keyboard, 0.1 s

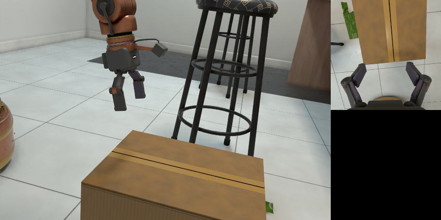R -52 250 695, 24 97 -9, -33 0 -94, 96. Camera 637, 4 34 94, 99 -11 0

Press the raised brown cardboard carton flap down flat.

esc
